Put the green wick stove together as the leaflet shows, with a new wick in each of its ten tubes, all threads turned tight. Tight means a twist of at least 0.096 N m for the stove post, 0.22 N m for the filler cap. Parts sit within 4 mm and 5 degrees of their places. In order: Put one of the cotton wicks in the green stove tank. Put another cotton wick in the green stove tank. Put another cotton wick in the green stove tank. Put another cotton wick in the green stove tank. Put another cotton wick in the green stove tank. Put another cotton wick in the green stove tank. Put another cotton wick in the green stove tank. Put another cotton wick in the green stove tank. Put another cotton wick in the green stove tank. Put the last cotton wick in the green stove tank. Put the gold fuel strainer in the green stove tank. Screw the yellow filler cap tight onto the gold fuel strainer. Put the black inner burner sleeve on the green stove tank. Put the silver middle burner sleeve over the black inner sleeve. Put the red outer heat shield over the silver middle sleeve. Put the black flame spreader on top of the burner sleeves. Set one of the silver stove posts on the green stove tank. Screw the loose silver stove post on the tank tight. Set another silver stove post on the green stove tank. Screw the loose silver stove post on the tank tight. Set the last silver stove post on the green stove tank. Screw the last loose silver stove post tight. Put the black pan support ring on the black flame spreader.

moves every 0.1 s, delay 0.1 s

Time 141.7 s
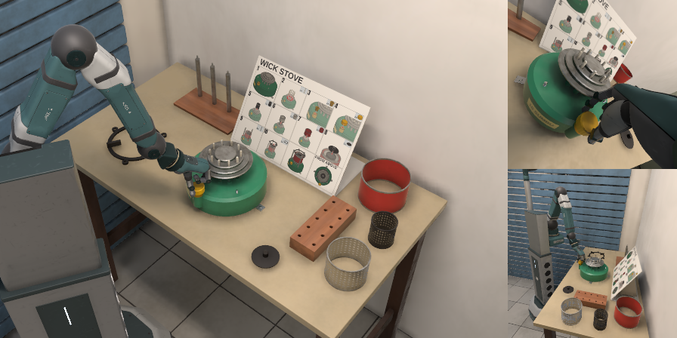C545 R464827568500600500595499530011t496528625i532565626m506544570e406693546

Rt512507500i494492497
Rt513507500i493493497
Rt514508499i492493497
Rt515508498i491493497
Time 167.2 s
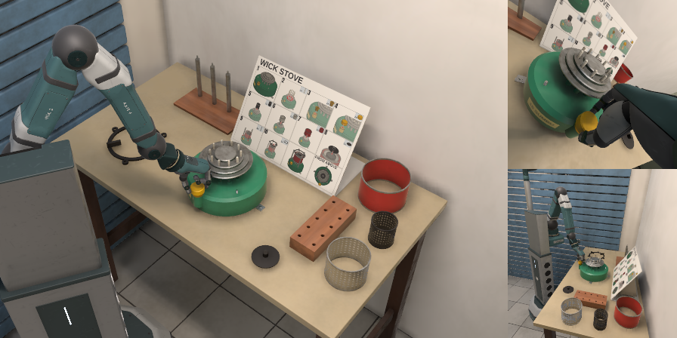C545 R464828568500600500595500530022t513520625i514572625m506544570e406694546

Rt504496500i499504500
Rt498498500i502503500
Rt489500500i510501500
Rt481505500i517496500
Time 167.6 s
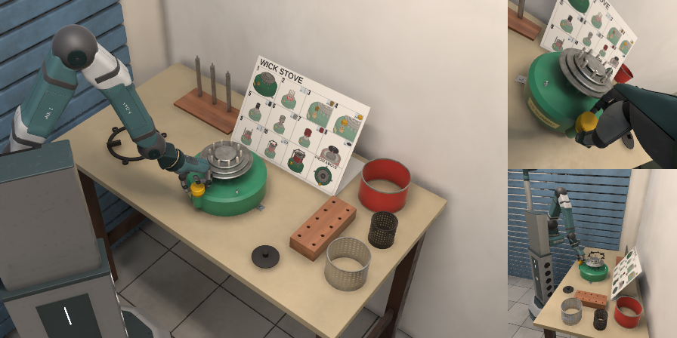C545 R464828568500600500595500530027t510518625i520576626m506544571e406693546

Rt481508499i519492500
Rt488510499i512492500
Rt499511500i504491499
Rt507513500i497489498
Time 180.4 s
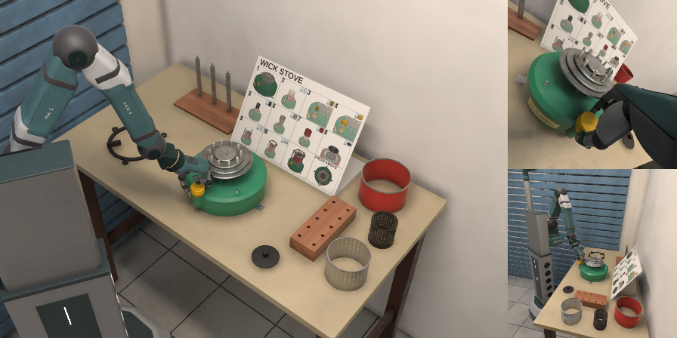C545 R464828568500600500595500530028t513517624i517576626m506543571e406694546

Rt481508500i519492500
Rt488510500i512492500
Rt498511500i503491499
Rt506513500i496489498
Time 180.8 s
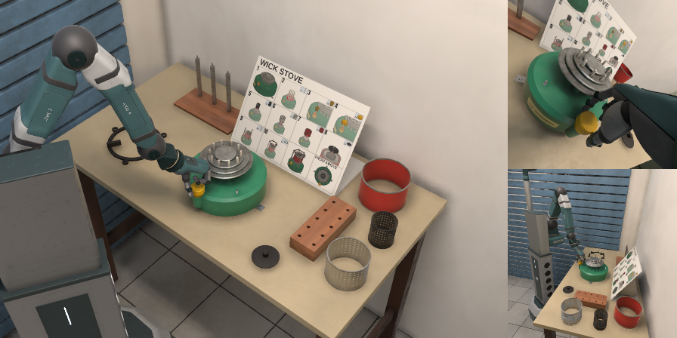C545 R464828568500600500595499530013t496526625i534566626m506543571e406694546

Rt509513499i494488497
Rt511508500i494491498
Rt512507500i494492498
Rt513507499i492493497
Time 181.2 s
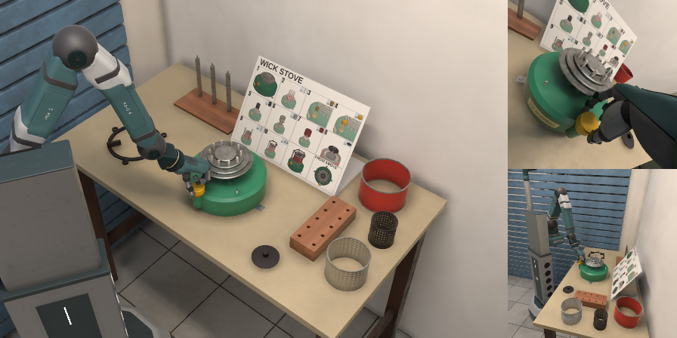C545 R464828568500600500595500530011t497527624i532565626m506543571e406694546

Rt515507499i491493497
Rt517507499i490493497
Rt517508498i490493497
Rt516510498i491491497
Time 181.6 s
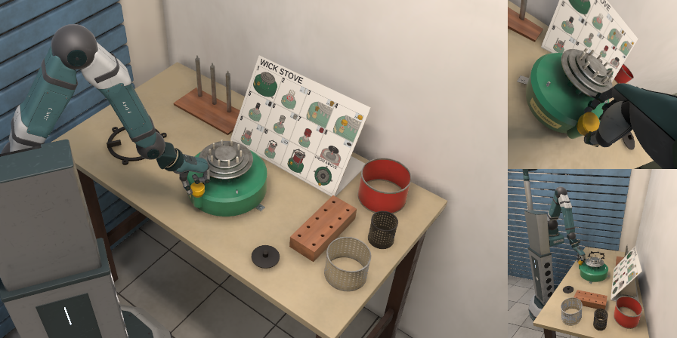C545 R463828569501600500595499531018t503523624i523569626m506543571e406694546

Rt516511498i493490497
hold
Rt511509499i497493499
Rt507501500i497501500
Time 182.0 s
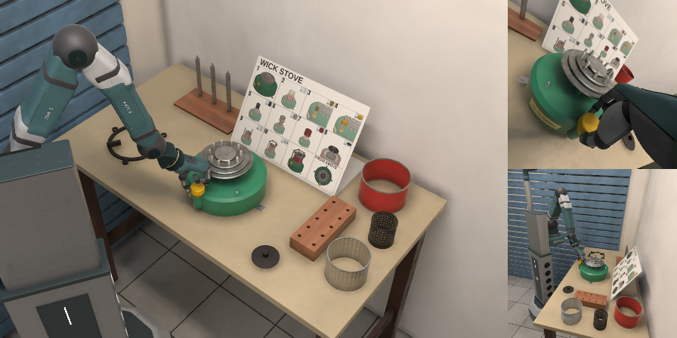C545 R464828569500600500595500531020t513521624i516570625m506543571e406694546

Rt504496500i497506500
hold
Rt501497500
Rt499498500i500501500
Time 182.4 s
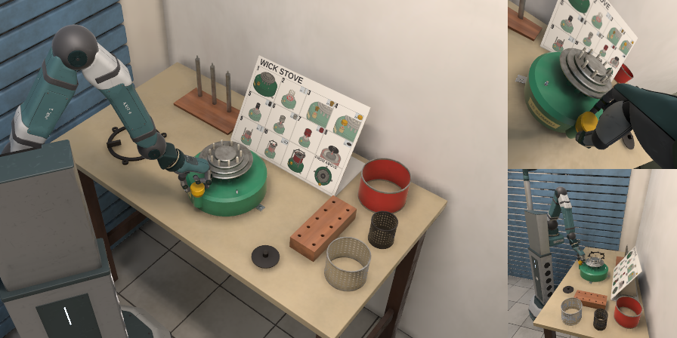C545 R464828568500600500595500530028t517517624i514576626m506543571e406694546

Ri501501500
Rt500501500i501500500
Rt499500500m500500502
Ri501501500m500500504
Rm500500503
R500497500t499501500i500499500
R500491500i500499500
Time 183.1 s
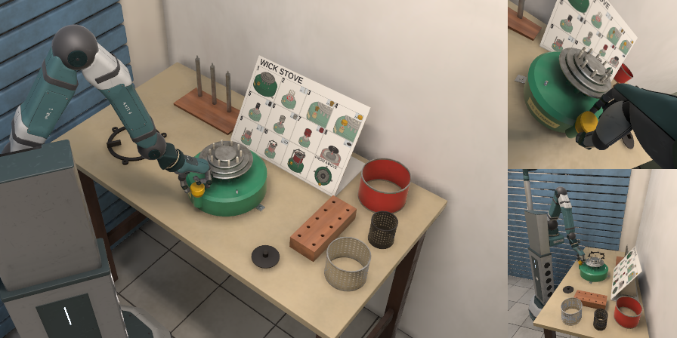C545 R464828568500600500595500530028t516517624i515577626m506543574e406693546

R500482500
R500472500
R500465500
R500464500
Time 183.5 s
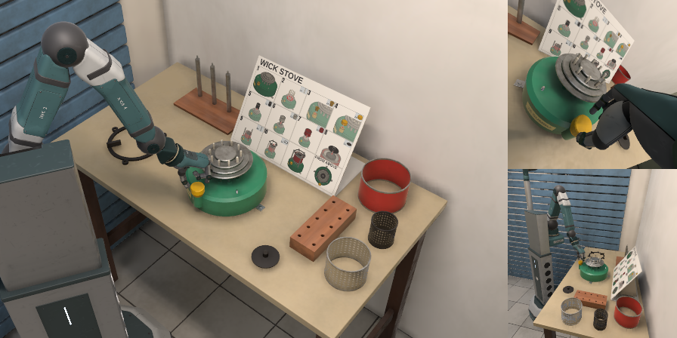C545 R464817568501600500595500530027t515518624i515576626m506543574e396688542

R500469500
R500478500
R500487500
R500494500
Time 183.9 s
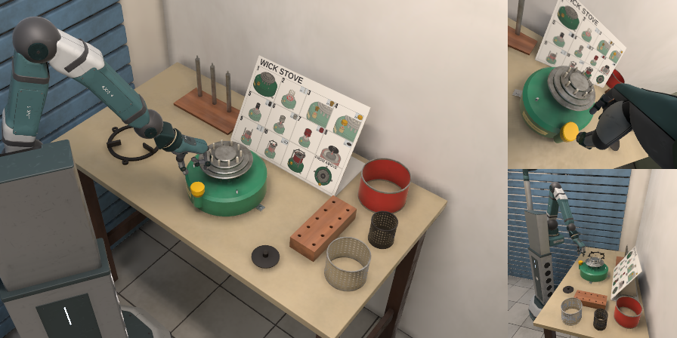C545 R464808568500600500595500530027t515518624i515576626m506543574e386684540

hold
hold
hold
Rt500499500i500502500m500500501
Rt500488501i500515498m499503510
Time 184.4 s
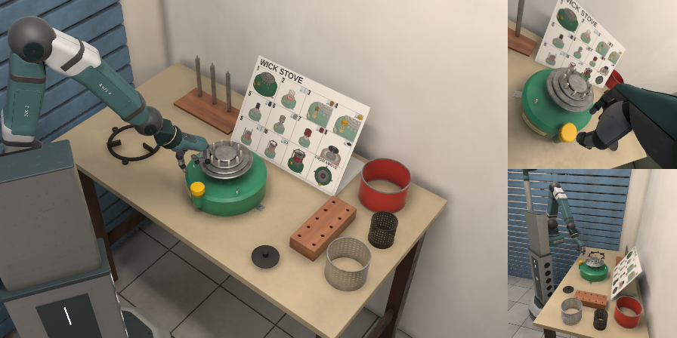C545 R464807568500600500595500530028t515517624i515577626m506543575e386684539

Rt500470498i502535493m498521531
Rt500455488i505544486m498561539
Rt501460484i506538483m499575525
Rt500475486m500567503
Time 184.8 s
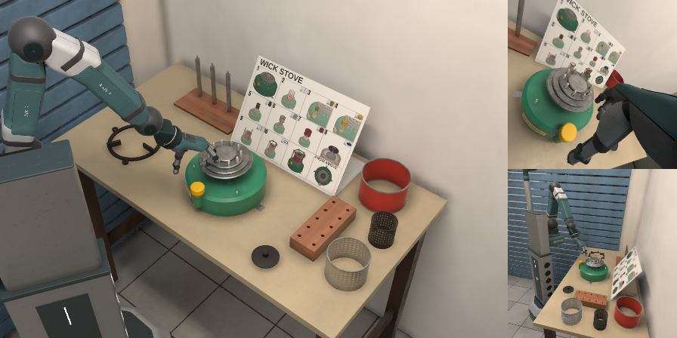C545 R464807568500600500595500530096t516471614i520624611m504607616e386684539

Rt500488490i502510493
hold
Rt500497496
Rt500499498m500502499 B500500503
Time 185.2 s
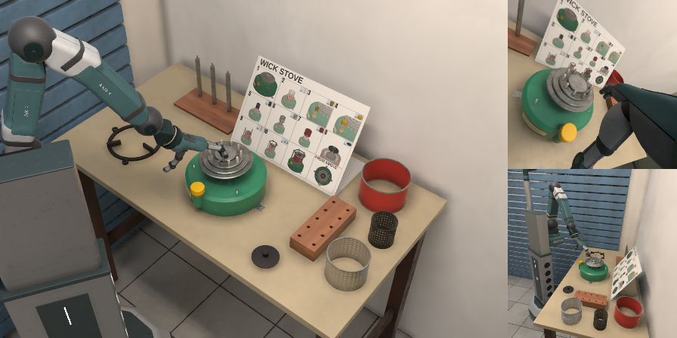C545 R464807568500600500595500530096t515464606i521630607m504630609e386684539

Rm500501499 B500500515
B500500534
R499500501 B500500551
B500500562
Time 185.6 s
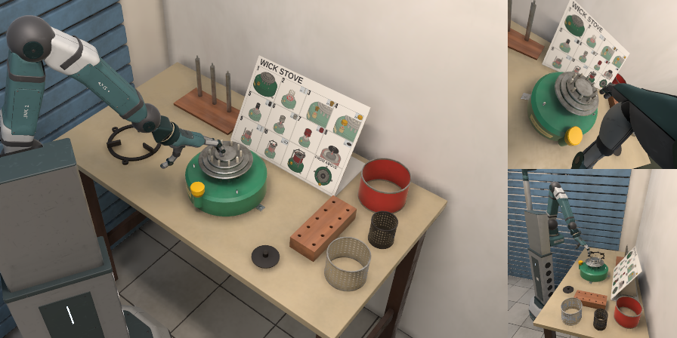C545 R459807576500600500592500538096t515464606i521630607m504630608e384684541

B500500568
B500500567
B500500559
B500500545
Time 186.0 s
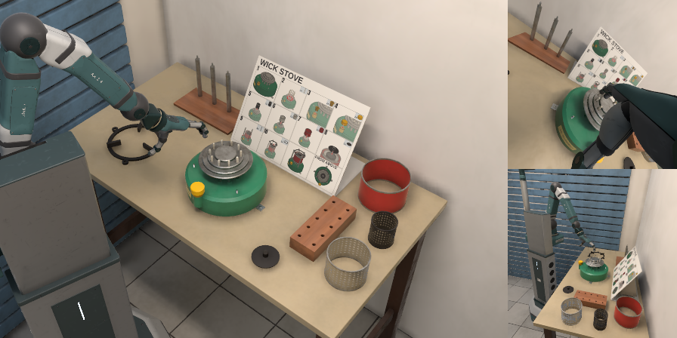C545 R447807592500600500584500555096t515464606i521630607m504630608e380684543

B500500528
R500500500 B499500511
R501500500 B493500501
B482500498
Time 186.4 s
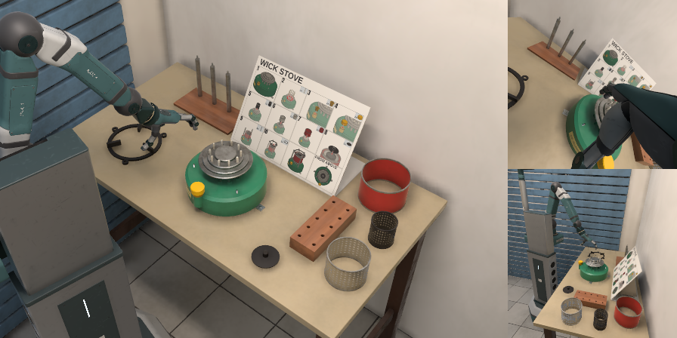C545 R444807594501600500581500559096t515464606i521630607m504630608e379684543

B471500499
B461500499
B452500499
B444500499
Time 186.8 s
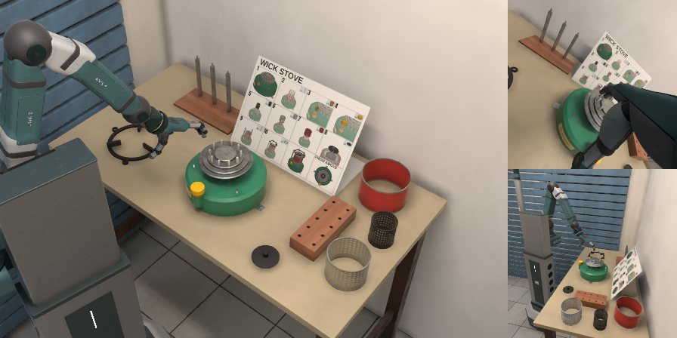C545 R453807583500600500581500559096t515464606i521630607m504630608e388684531

B438500500
B433500500
B430500500
B428500499
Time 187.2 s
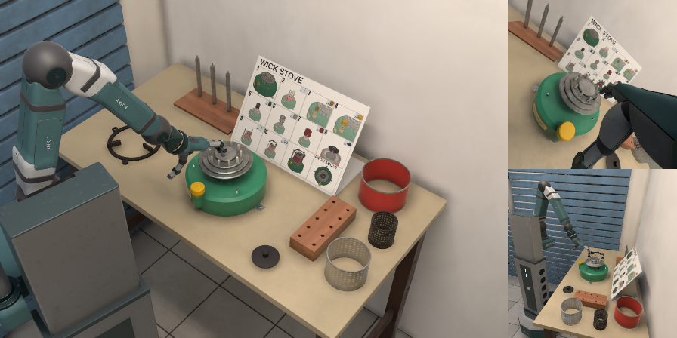C545 R469807561500600500581500559096t515464606i521630607m504630608e404684510

B429500500
B431500500
B435500500
B440500499
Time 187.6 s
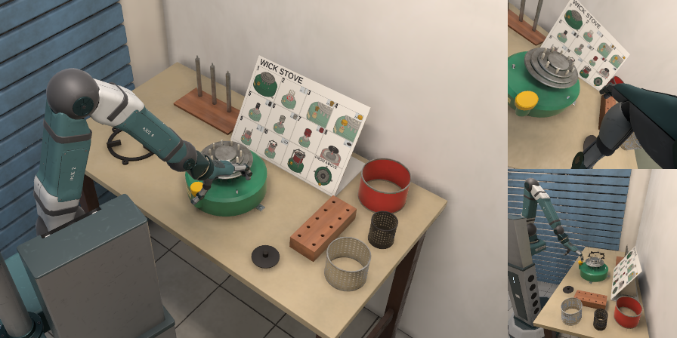C545 R486807538500600500581500559096t515464606i521630607m504630608e421684487

B447500500
B455500500
B465500500
B475500500
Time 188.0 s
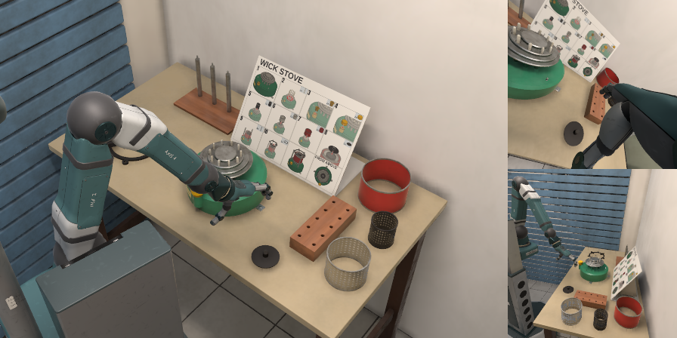C545 R498807522500600500581500558096t515464606i521630607m504630608e433684471

B486500500
B495500497
B500500486
B501500469
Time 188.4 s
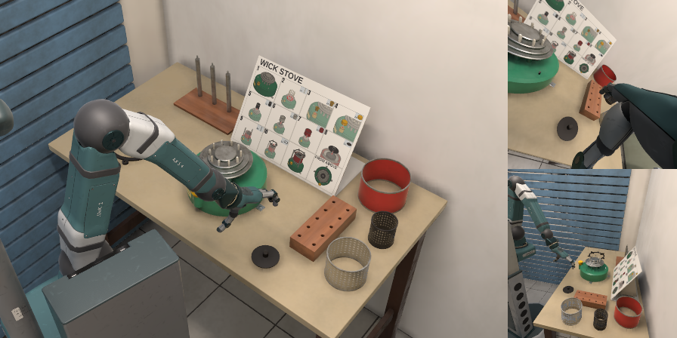C545 R502807518500600500583500557096t515464606i521630607m504630608e435684468

R501500499 B500500453
B500500440
R500500499 B500500432
B500500428
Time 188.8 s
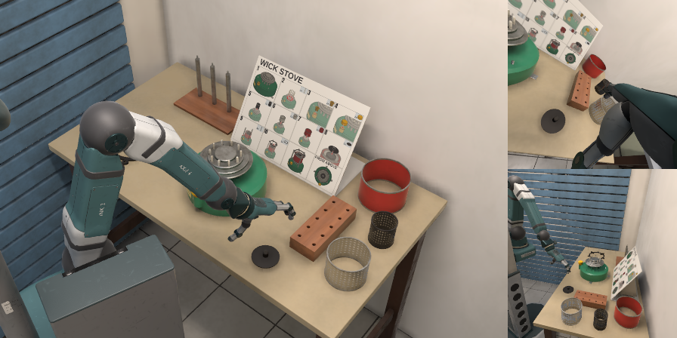C545 R514807503500600500591500541096t515464606i521630607m504630608e439684466

B500500430
B500500436
B500500447
B500500461
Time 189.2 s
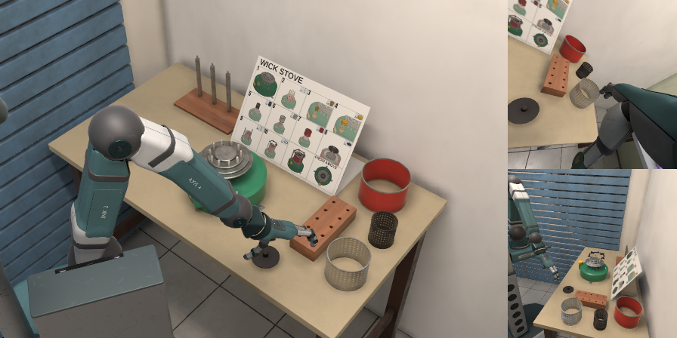C545 R522807488500600500596500526096t515464606i521630607m504630608e443684463

R500500500 B500500478
hold
R500500501
hold
